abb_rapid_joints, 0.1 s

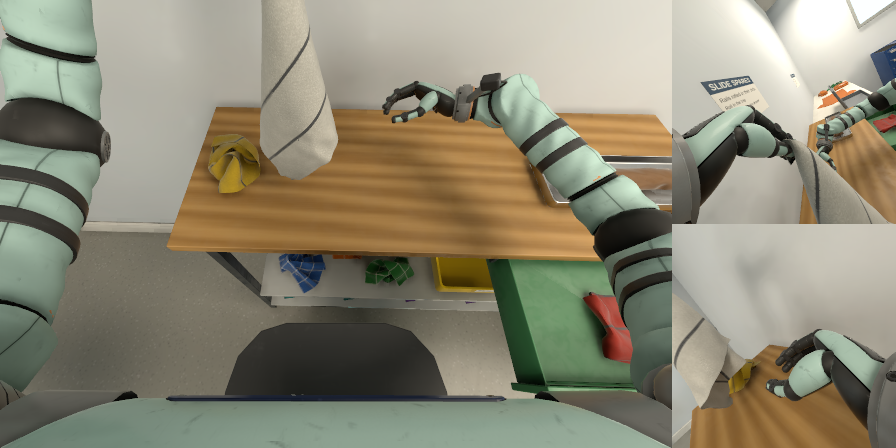R joints 50 47 -34 78 143 -59 24, 562 -111 1003, -37 88 -29, 92 38 0, 22, tips 13 22 104, 17 57 105, 3 56 105. L joints 78 34 -8 81 130 -103 23, 526 60 1252, -10 -54 -83, -34 81 -48, 0, tips 12 -36 106, 20 -43 106, 3 -38 105. Torso joints 247. Base. Head 0 55. Camera 127 0 1354, 47 0 -88, 0 -100 0
T_ROB_R: MoveAbsJ [49.5,46.8,-33.7,78.0,143.0,-59.3,24.4], vmax, fine, tool0;
T_ROB_R: g_MoveTo 21.6;
T_ROB_R: Set_thumb [12.8,22.3,104.2];
T_ROB_R: Set_index [17.5,56.6,105.4];
T_ROB_R: Set_middle [3.1,56.4,105.3];
T_ROB_L: MoveAbsJ [77.8,33.9,-7.6,80.9,129.6,-103.3,22.7], vmax, fine, tool0;
T_ROB_L: g_MoveTo 0.0;
T_ROB_L: Set_thumb [12.3,-35.8,105.6];
T_ROB_L: Set_index [19.9,-43.1,105.9];
T_ROB_L: Set_middle [2.9,-37.8,105.1];
Set_torso [247.5];
Set_base [0.0,0.0,0.0];
Set_head [0.0,54.9];

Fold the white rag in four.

T_ROB_R: MoveAbsJ [50.8,45.3,-33.5,74.8,145.0,-62.5,23.5], vmax, fine, tool0;
T_ROB_R: g_MoveTo 21.7;
T_ROB_R: Set_thumb [12.9,22.1,104.2];
T_ROB_R: Set_index [17.5,56.7,105.4];
T_ROB_R: Set_middle [3.2,56.2,105.2];
T_ROB_L: MoveAbsJ [79.7,32.8,-7.4,76.4,135.2,-107.6,16.9], vmax, fine, tool0;
T_ROB_L: Set_thumb [15.4,-61.0,95.2];
T_ROB_L: Set_index [16.0,-27.8,99.0];
T_ROB_L: Set_middle [4.2,-31.5,101.4];
Set_base [0.0,0.2,0.0];
Set_head [-0.1,55.0];
